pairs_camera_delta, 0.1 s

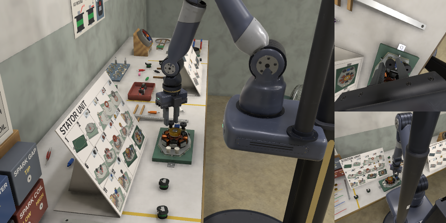R 14 36 1280, -2 89 46, 86 -22 46, 31. Base. Camera 1483, 2 -89 -46

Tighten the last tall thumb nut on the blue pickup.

position x=+0 y=+0 z=+0 rotation rx=+0.5 ry=-23.1 rz=-11.9 | base forward=+0 left=+0 turn_left=+0.0
